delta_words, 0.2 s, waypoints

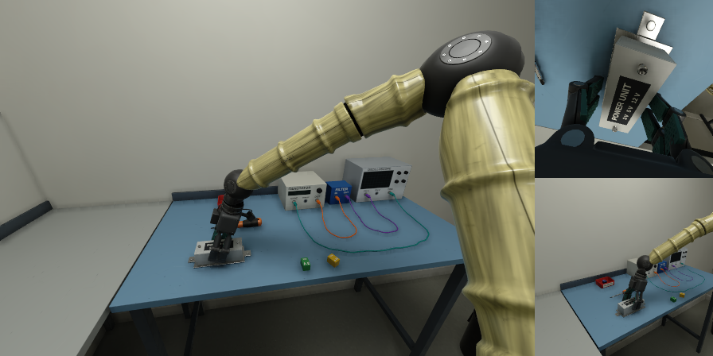R -157 443 477, -34 94 -5, 15 0 -99, 74. Base. Camera 483, 0 39 92, 100 0 0

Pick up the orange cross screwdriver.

R up 5 tipaway 0 B500500500
